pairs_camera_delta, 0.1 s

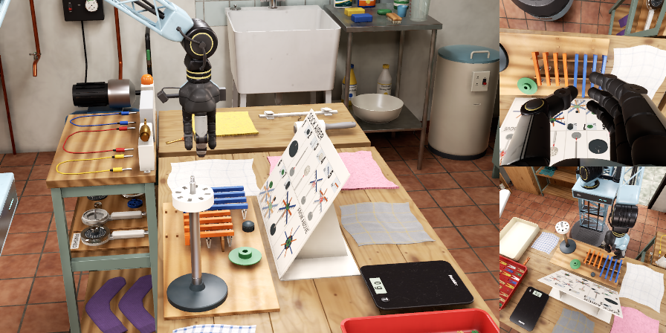R -125 -56 1749, -1 89 47, -12 -46 88, 17, tips 0 -21 176, 30 19 178, 0 19 178, -30 19 178. Camera 1714, 0 -91 -42

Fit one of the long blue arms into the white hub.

position x=-1 y=+17 z=+35 rotation rx=+0.4 ry=-0.4 rz=-0.2 grip=+2 thumb thumb_x=+0 thumb_y=-1 thumb_z=+0 index index_x=+0 index_y=+1 index_z=+0 middle middle_x=+0 middle_y=+1 middle_z=+0 ring ring_x=+0 ring_y=+1 ring_z=+0
